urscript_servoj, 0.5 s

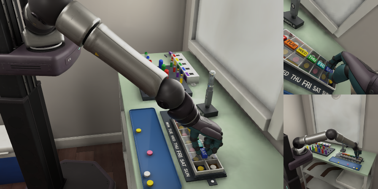R joints 58 73 41 70 -20 20 -48, 631 -306 47, 3 -7 -100, 98 22 1, 12, tips 15 33 124, 23 60 126, 6 60 125, -10 42 59, -21 40 53. Torso joints 800. Base. Camera 493 -868 571, -7 86 -51, 100 8 -1
servoj([1.0159, 1.2725, 0.7102, 1.2263, -0.3571, 0.3492, -0.8426])
rq_move(222)
set_thumb([0.015, 0.033, 0.124])
set_index([0.023, 0.060, 0.126])
set_middle([0.006, 0.060, 0.125])
set_ring([-0.010, 0.042, 0.059])
set_little([-0.021, 0.040, 0.053])
set_torso([0.800])
set_base([0.000, 0.000, 0.0000])

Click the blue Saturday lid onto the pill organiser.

servoj([0.9737, 1.2613, 0.6386, 1.2754, -0.3874, 0.2238, -0.8116])
rq_move(255)
set_thumb([0.016, 0.039, 0.123])
set_index([0.023, 0.058, 0.125])
set_middle([0.006, 0.055, 0.123])
set_ring([-0.010, 0.043, 0.057])
set_little([-0.021, 0.041, 0.052])
set_base([0.000, 0.000, -0.0002])
